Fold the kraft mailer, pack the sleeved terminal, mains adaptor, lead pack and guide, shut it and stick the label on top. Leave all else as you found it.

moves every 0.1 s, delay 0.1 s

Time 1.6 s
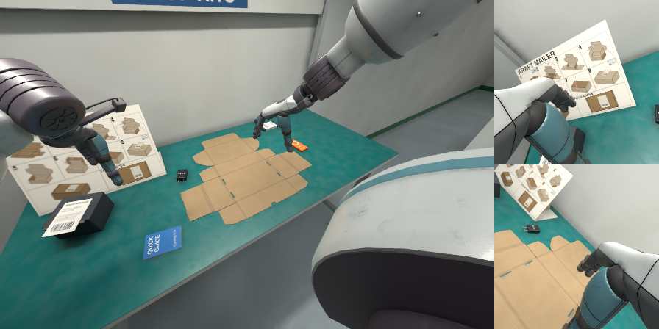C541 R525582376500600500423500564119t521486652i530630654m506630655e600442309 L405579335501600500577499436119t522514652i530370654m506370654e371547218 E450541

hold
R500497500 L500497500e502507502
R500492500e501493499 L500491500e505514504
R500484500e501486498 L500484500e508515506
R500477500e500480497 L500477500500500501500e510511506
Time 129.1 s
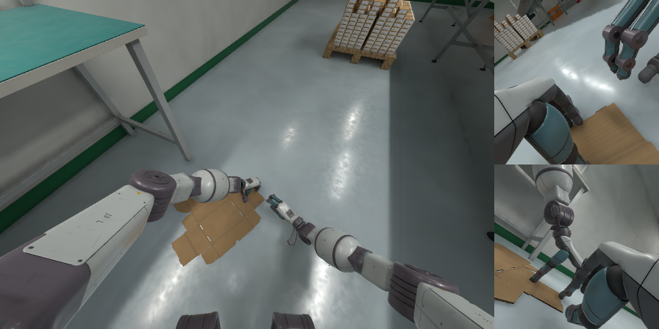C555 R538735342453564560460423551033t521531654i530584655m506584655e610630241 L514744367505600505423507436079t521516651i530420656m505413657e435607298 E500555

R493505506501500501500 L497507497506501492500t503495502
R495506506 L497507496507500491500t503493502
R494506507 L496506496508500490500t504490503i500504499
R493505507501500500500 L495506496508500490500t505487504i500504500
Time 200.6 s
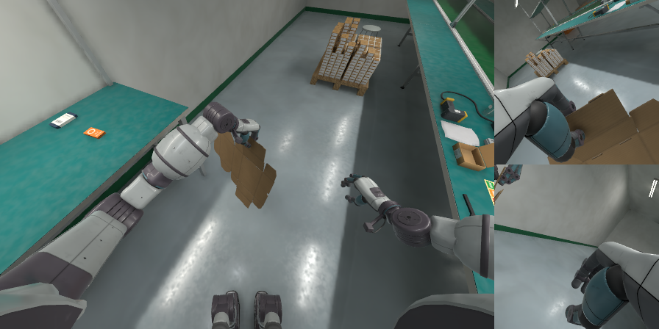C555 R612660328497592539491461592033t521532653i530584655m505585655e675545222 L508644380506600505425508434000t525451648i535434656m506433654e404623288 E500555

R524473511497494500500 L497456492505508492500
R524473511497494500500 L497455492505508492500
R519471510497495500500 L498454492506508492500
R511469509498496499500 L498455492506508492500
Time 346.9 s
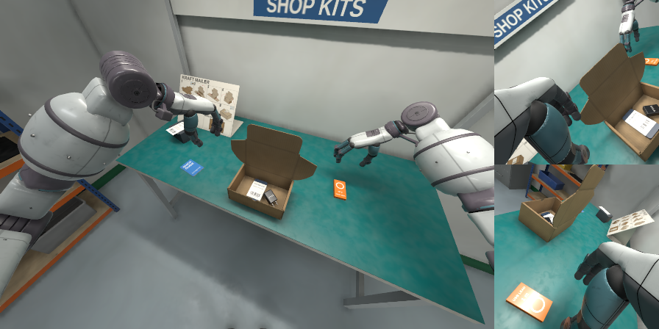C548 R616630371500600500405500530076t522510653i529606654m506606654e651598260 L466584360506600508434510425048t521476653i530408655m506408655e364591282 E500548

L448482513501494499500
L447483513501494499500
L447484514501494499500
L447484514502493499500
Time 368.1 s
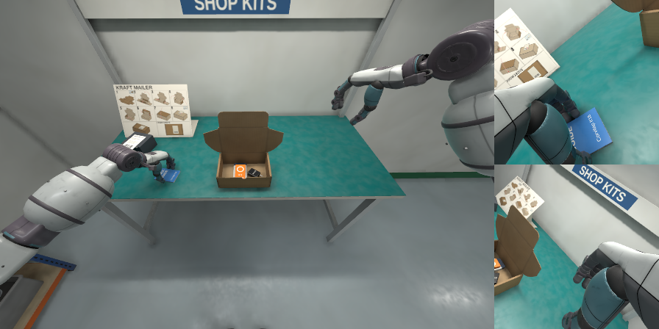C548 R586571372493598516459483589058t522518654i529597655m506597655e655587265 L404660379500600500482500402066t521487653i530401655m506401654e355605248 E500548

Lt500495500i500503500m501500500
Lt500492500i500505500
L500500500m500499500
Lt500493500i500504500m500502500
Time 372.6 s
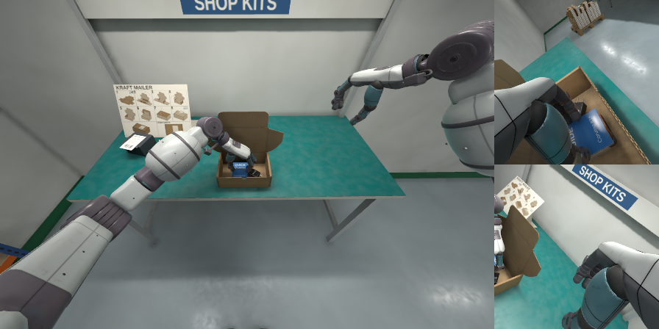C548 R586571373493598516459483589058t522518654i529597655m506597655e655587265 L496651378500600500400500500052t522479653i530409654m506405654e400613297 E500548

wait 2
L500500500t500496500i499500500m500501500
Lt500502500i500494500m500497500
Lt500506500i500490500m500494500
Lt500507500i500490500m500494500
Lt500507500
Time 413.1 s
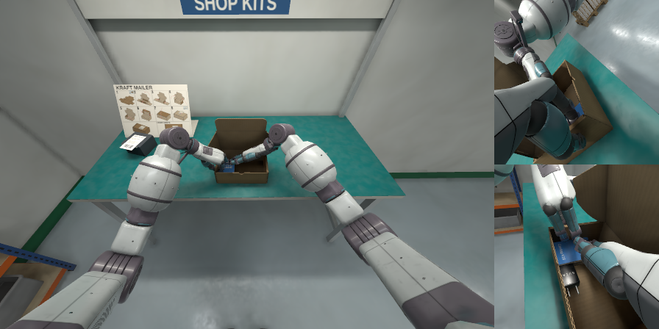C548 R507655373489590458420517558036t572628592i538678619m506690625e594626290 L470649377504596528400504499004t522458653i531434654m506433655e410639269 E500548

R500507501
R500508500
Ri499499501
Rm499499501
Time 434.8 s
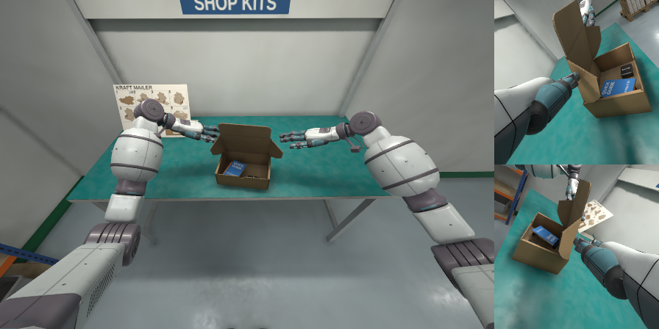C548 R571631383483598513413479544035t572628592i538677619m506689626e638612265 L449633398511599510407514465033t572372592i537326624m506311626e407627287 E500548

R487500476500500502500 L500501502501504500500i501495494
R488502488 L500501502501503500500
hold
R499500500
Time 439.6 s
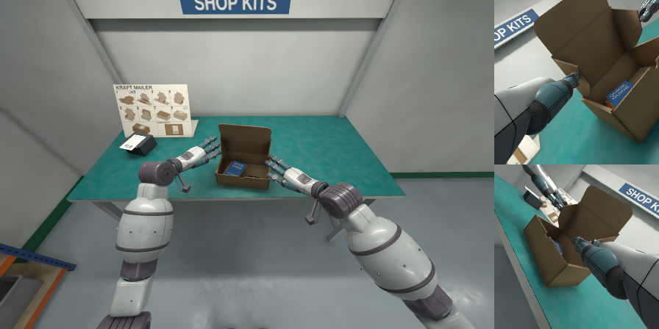C548 R546646351490590542445459573036t572628592i538678619m505689626e629635219 L455644378511589545452544424032t573373592i537329627m506311626e422655234 E500548

R499518498507500499500i499501499 L500516499512500499500
R499518499507499498500i500502498 L501516500512500499500t496498500
R500519500507499498500m501500501 L500516501512500498500e495500480
R500517501506500498500m502501500 L500514502511500498500t498499500
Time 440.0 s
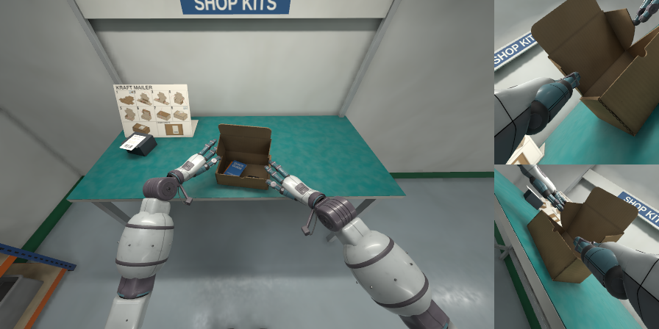C548 R545654350491585551444453568036t572628592i537679618m505689625e626637211 L455650378513579559453558433034t573372592i537326624m506311626e421656224 E500548

R500511500m501500501 L500509501t501500500i501496495
R500503500502500500500m501500500 L500503500503500500500i501496494
R500500500m499500500 Li501496494
R500501500500500500500 Lt501501500i501496493
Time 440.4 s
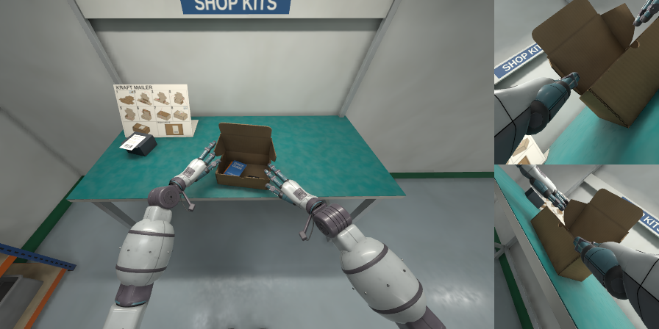C548 R546658350492582556443450565036t572628592i537678619m507690626e624638207 L455653379515572567455566439033t572372592i537325623m506311626e419655219 E500548

R500500500 Li501496493
Lt499500500i501496493
R502500499 L498500500i502496492
R511497499499500500500 L487496502499502501500
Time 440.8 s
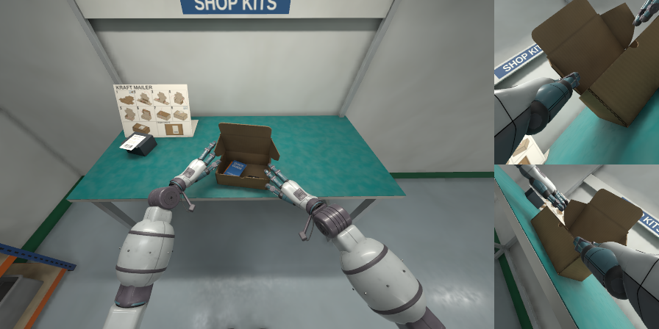C548 R546658350492582556443450565036t572628592i537678619m506690626e624638207 L455654379515572568455566439034t573372591i537324622m506311626e419655219 E500548

R522495499499499500500 L476493505497504502500i502498493
R528493499498498499500 L473489509495507503500i500500499e459484520
R529493501497498499500 L478489511493509505500t501500500i499499501e458481527
R530488511494496498500 L483485514492511506500i499499501e456477535
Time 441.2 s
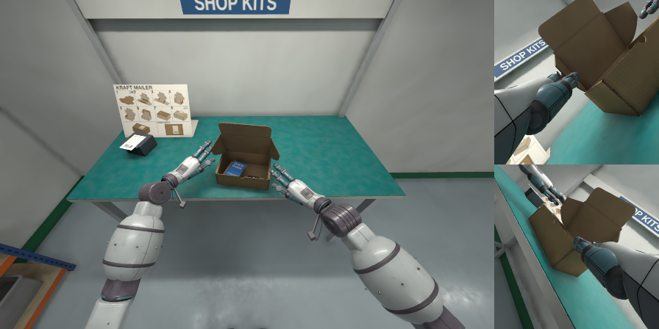C548 R553656350492583555442451565036t572628592i537678619m506690626e633631207 L447651381516575564450562440036t572372592i539321614m506311626e408651224 E500548

R531484521491494497500 L486486515491513507500i499502504e457474541
R532479527490492497500 L487485517490514507500
R531479528489492497500e542438551 L489486517490514506500t499500500
R522477532489492497500e518464549 L493485517490514506500
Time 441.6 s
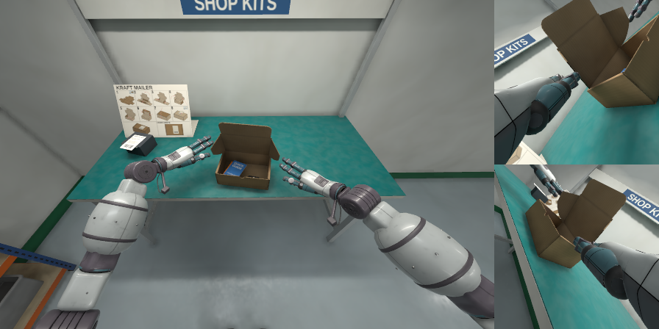C548 R565650356491588546435460565036t572628592i538678619m506690626e652611222 L441646386518584551434549443035t573372592i538322618m506311626e391641240 E500548

R510477536488492497500e494497549 L498485517490514507500
R499477539489491497500e476518552 L501486518490513507500
R495478539489491496500e472517555 L503487519490513506500
R488481534491493497500 L506486518490513506500
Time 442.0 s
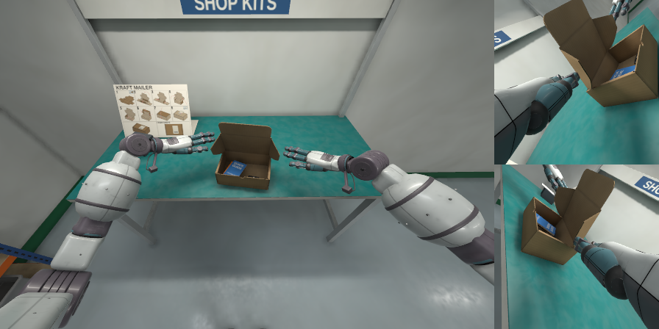C548 R571641370491595530426474562036t572628592i538678619m506690626e653605243 L440640393518592536419534453035t572372591i537323619m506311626e383629260 E500548

R483485527493495498500 L509486517490513507500
R480488522495496498500 L514485515490513507500
R481488519496496498500 L519485513490513506500
R483493512 L520490507494508504500
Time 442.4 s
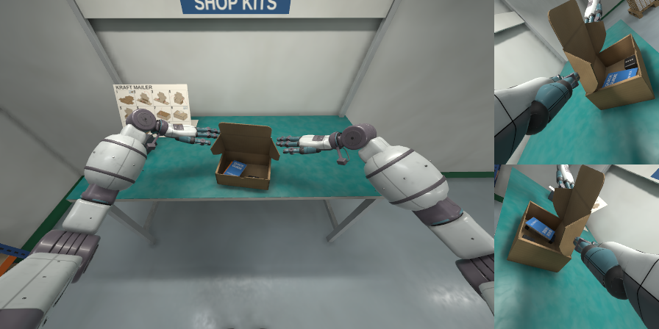C548 R564635382493598518419484557036t572628592i538678619m506690626e643607262 L443635399514597519408520466035t572372592i537323619m506311626e385618280 E500548

R485498506499499500500 L517497502
R491499501 L510500498499500500500
hold
R500500499
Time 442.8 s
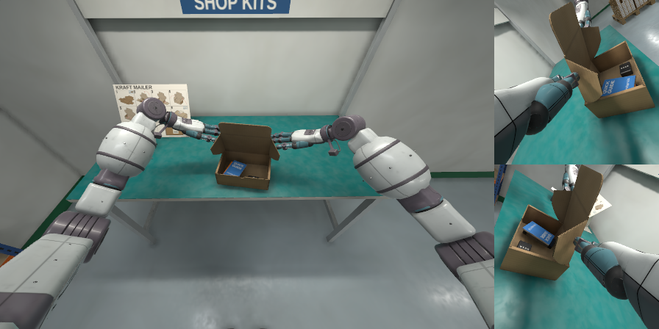C548 R558633385493599515418486555036t572628592i538678619m506690626e638608270 L450632401511599512405514472035t572372591i537323619m506311626e390614288 E500548

hold
hold
hold
R496500496 L501500496
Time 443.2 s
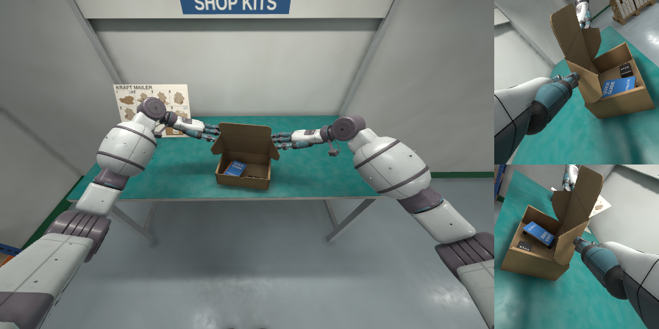C548 R558633385493599515418486555036t572628592i538678619m506690626e638608269 L450633401511599512405515472035t572372591i537323619m506311626e390614288 E500548

R492501493499501500500 L502501493
R492502492499502500500 L503501492500499500500
R493501493500503501500t499501500 L503501493500497500500t499499500
R493502493500504500500 L503501494500496500500t499499500
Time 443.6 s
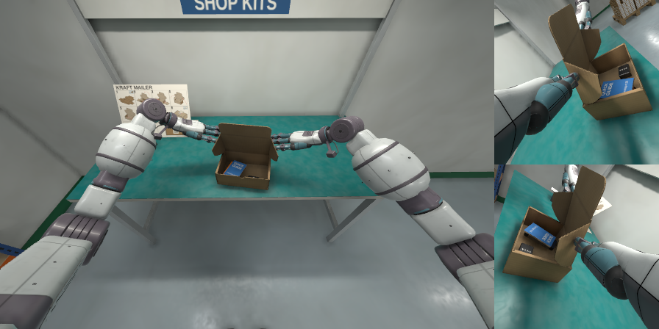C548 R556633383493599515419486557036t571628592i538678619m506690626e638609269 L451633398511599512405515471035t571372592i537323619m506311626e389615286 E500548

R493502494500504500500t502500500 L504501494500496500500t501500500
R492501495500505500500 L504501494500496499500
R492501495500505500500t502499499 L504501493500496499500t500500499
R492501495501504499500t498501500i500499500 L504501494500495500500t500500499
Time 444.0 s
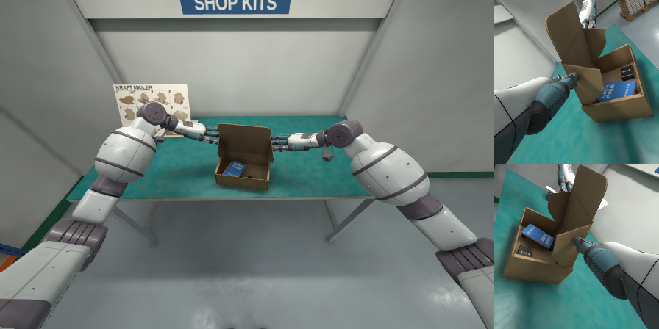C548 R554634381492599515423485562036t573628592i538678619m506690626e638610266 L452633396512599512407515465035t572372592i537323619m506311626e388617283 E500548

R492501496501504499500t496502500 L504501495500495500500t501500500
R493501497500504500500t493503500 L504501496500496500500
R494501498500504500500t496501500i500503496 L504500497501497501500
Rt499500500 L503500498501498501500t502501500
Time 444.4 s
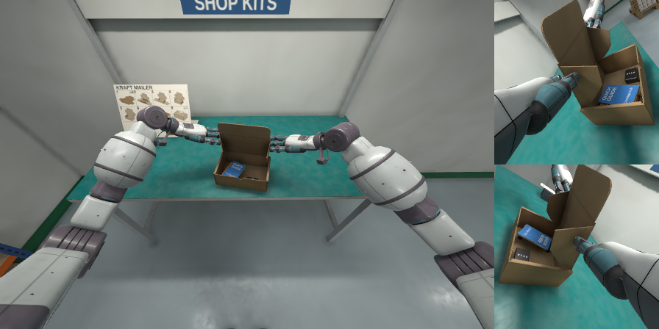C548 R551634379493598516427484566034t572629592i537674623m506690626e638612265 L454634394512598513410516459035t572372592i537323619m506311626e387619280 E500548

Rt502499500
hold
Ri501503496 L500500501
Rt502499500
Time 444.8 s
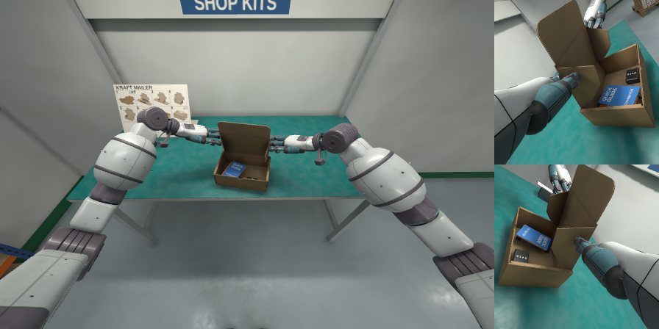C548 R550634379493598517428483567034t571628592i537675622m506690626e637613265 L454634393511598514411516458036t573373592i537323619m506311626e387620279 E500548

R498502496502500499500t502499500 L500502499502499500500t500499500
R497505492505500498500 L499503497505499499500
R497507490508500497500t501500500 L499506494508500499500t498499499
R498506492510500497500 L499506494510500499500t498499499
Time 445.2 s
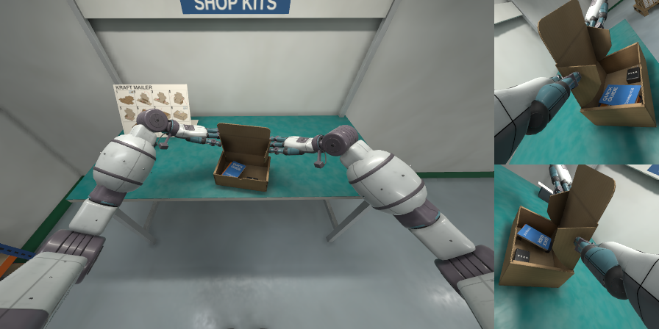C548 R550635377494598520428482567035t572628592i537675622m506690626e638613262 L454634393512598517411518458036t575373592i537323619m506311626e387621277 E500548

R499507493511500497500i500502497 L499508493512500499500t496498500
R499509494513500497500t502500499 L499510494513500498500t497498500
R498510494513500497500i501502496 L500512494513500498500t498499500
R498510495512500497500i502503495 L500510495512500498500
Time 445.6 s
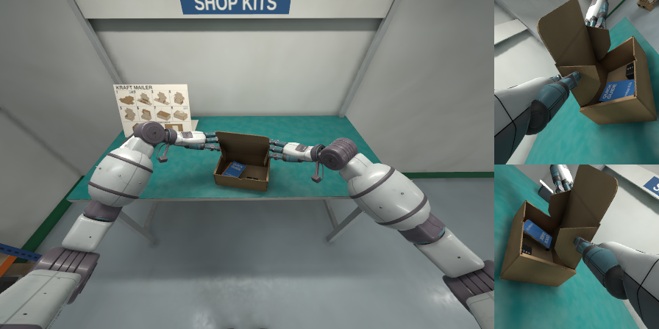C548 R550638375497594535428474564034t572628592i536675623m506690626e640616254 L454637391515593532412527462035t574372591i537323619m506311626e385626267 E500548

R499507497508500498500t501500499i502503495 L500507498508500499500t498500500
Rt502499499i502503494 L500503500t497499500
R499502500t501500500i503503494
Ri503503493 Lt497499500
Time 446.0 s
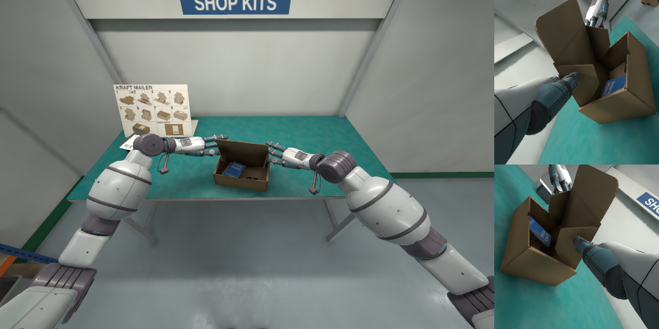C548 R549640375499589546427468561035t574628591i536676622m506690626e639619248 L453639390517589543412534466035t573372591i537323619m506311626e385630260 E500548

Li501500501
Rt499500500i503500496
R500501500501500498500t498500500i503501495 L500501500t497499500
R500504499505500498500 L500505499504499500500t496498500i501503503
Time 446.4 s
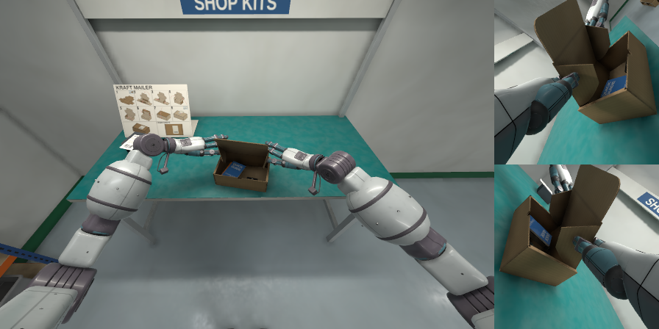C548 R549640374499589546427468561036t574628591i538678616m506690626e639619248 L453640390517589543412534466036t572372592i537321618m506311626e385630260 E500548

R499507497509500497500i502502497 L500509497509499499500i501504504
R498509496512500497500t499500501i502502499 L500511496512500498500t498499500i501503502
R498509497512500497500t497501501i501501501 L500510497513500499500t499500500i501499498
R499510498512500497500 L500511498513500499500i502498497
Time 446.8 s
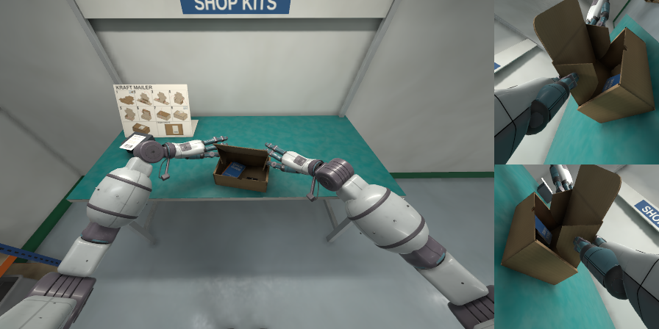C548 R549642374501584555427463557037t573627592i539679613m506690626e638622242 L453642390519583552414539469033t570371592i537325622m506311626e386633254 E500548

R499510498513500496500t499501500i501499502 L500511499512500499500t500500499i502497497
R499511499512500496500t499501499i501499503 L500511500512500499500t501500500e512513481
R499510500510500496500t500501499 L501510500511499499500
R499508500507500497500i501498504 L501507500507499500500i502500500
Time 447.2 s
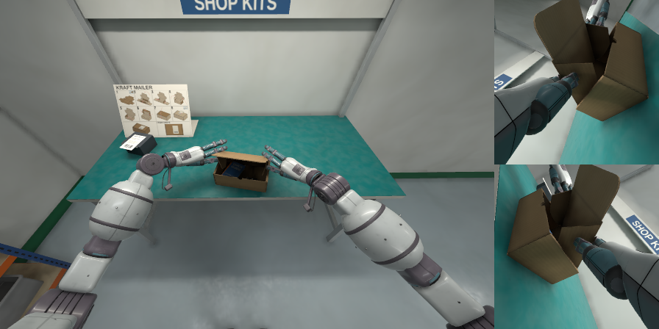C548 R549645374503573568425456550037t571628593i538681613m506690626e635628234 L453646390522573565415547476035t571371592i537322618m506311626e389638246 E500548

Rt500501499 Lt501500500
R500502501t501500499 L500501501t501501500
Rt502500499i502498504 Lt501501500i501501501
Ri502497504 Lt499499500i500501501
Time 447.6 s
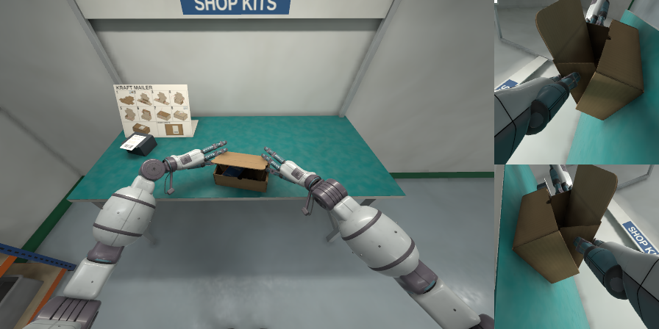C548 R549647374504569573424454547037t573628592i538680616m506690626e633630231 L453647390522569569415549479036t574372592i539322618m506311626e391640243 E500548

Rt500500499i501495506
Ri501494507
Rt498501499i502493507 Lt497499499
Rt498501500i503500500 Lt497499499i500500501
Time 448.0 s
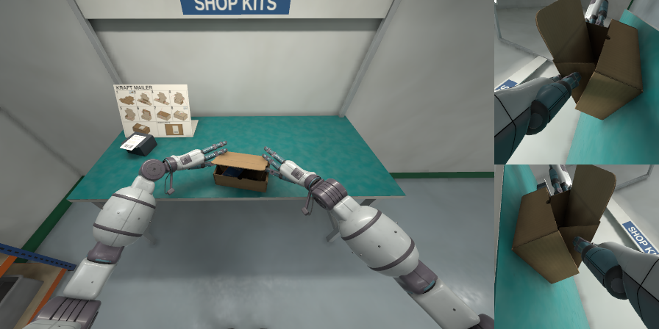C548 R549646374504569573425454547035t574627591i536675623m506690626e633630231 L453648390522569570415548479036t574373592i538323619m506311626e391640243 E500548

Ri504501497 Lt496499499
Ri504503495 Lt499499499i499501501
Rt497501500i504502496 Lt501500499i499503503
Ri504502495
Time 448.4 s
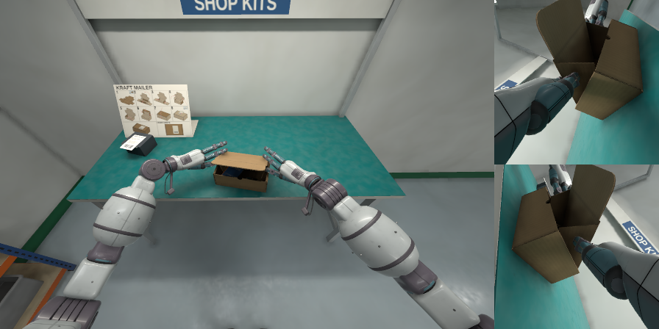C548 R549647374504569573425454547034t574628591i536674624m506690626e632630231 L453647390522568570415548479036t573373592i538322620m506311626e391640243 E500548

Ri505503495 L495496501i500499499
Rt498501500i505502495 L485488502500500500500
R500500500 L482479497496500501500t501500500i500499498
Ri503501497 L488474486489501503500
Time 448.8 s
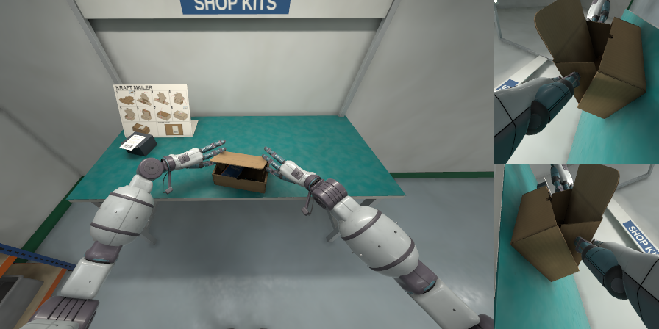C548 R549647374504569573425454547034t571629591i538676619m506690626e632630231 L451645390522568570415548479036t574373591i537323620m506311626e389639243 E500548

Ri502503496 L494470478484502505500
Rt500500501i502504495 L496469475482502506500t498499500
Ri501504495 L497470475481502506500t496498500
Rt501500500i500498503 L496471476481502506500t498499501
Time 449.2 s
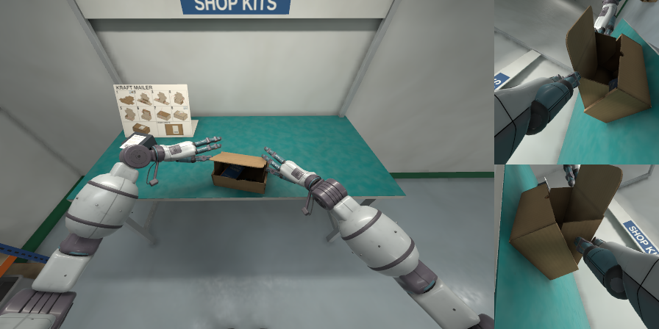C548 R549647374504569572424455548036t571629592i540679616m506690626e633630231 L447634382518582555412538473035t574373591i537323619m506311626e377629247 E500548

L496471476481502505500
Rt500500499i499497506 L496471476482502505500
R501501500i500497504 L497470476482502505500t501501500
Rt498501500i500499502 L497471476481502505500t501500500
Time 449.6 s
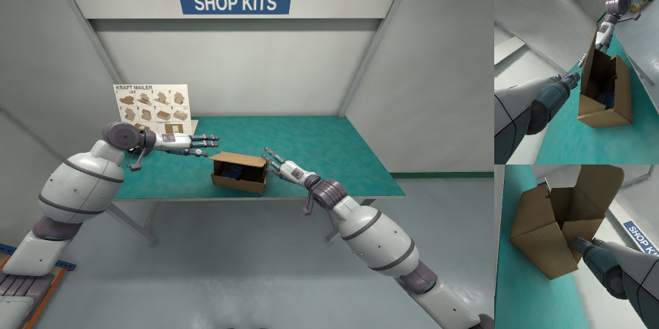C548 R549647374504569573424455547036t573628592i538679617m506690626e633630231 L445622371512594531408523467035t573372592i537323619m506311626e368618256 E500548

Ri501497503 L500472476481502505500t499500500
L504475476483503506500
L516482477487504506500t499499500e506489526
Rt501500500i501498503 L534493478492505506500
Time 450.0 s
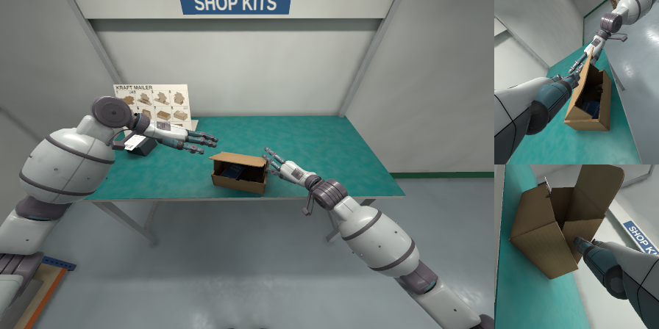C548 R550647374504569573424455547035t572628592i538677619m506690626e633630231 L445611359504600507406506467035t572372592i537323619m506311626e364607265 E500548

R501501501i501499502 L548501477495506506500
Rt499500500 L551501478497506507500
Rt497501500i501499501 L538507479498505506500
R500500500t498500500 L516517480498505505500
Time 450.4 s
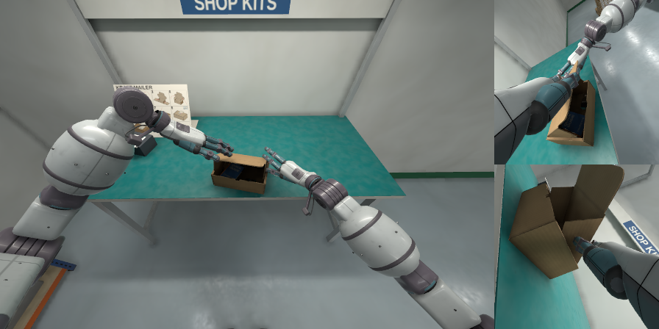C548 R550647374505569572424455547035t573628592i538676621m506690626e633630231 L461609349494600499404494474035t573372592i537323619m506311626e371608276 E500548

Ri501500500 L500519484498504503500
Rt501500500 L496510492499502501500i500501501
Rt499501500i500501499 Li500500501
Rt499501500
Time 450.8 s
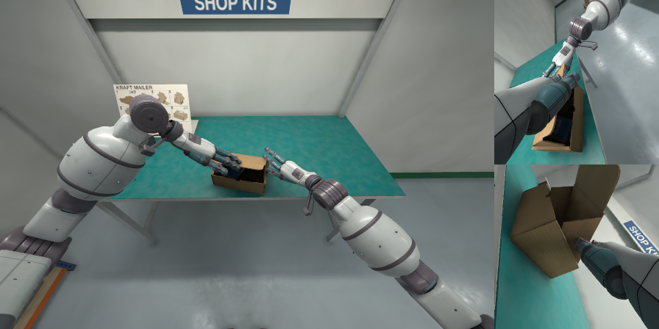C548 R550647374505569573424455547035t572628592i538676621m506690626e633630231 L465615343489599498403488479035t573372592i537323619m506310625e372609275 E500548

Rt501500500i499501499 Lm501501502
Rt502499500
R501498500499500500500t499500500 Li500499499
R505491503496501501500t500499500 L499502500500501502500i500500499
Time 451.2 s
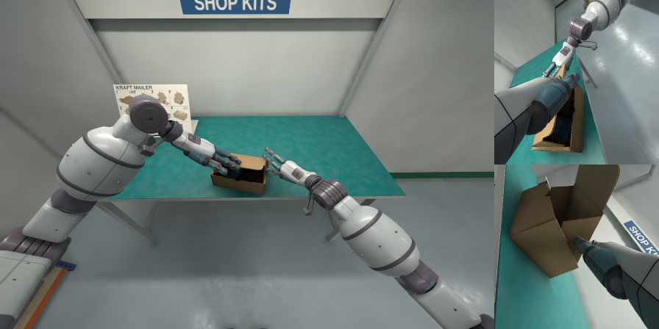C548 R550647374505569573424455547036t573628592i538677620m506690626e633630231 L464615343489599498403489479035t573372592i538323620m506310626e372609275 E500548

R508483506492501503500t499500500 L499503500500503503500m501500500
R503485506488501505500 L499503501499504503500
R496492504484501506500 L499504501499504503500
R491497503482502507500 L498504500499503504500
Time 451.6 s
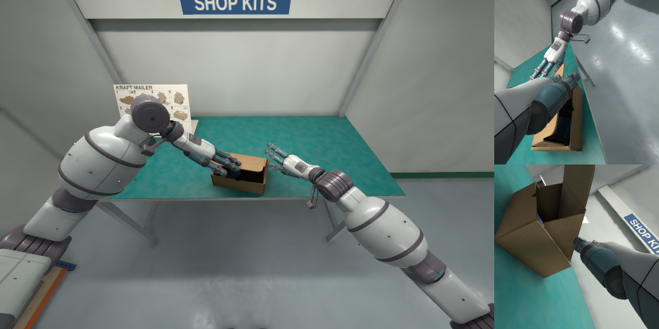C548 R551642375503576565426457553036t572628592i537677620m506690626e637625237 L464616343486599498403486482035t573372592i538323619m506310625e372609276 E500548

R491496504482502507500 L498503500500503504500i500501501
R490497503482502507500t501500500 L498503501500503503500i499501502
R491497504482502507500 L499503500499504503500i500500501
R491497504482502507500 L498503500499504504500
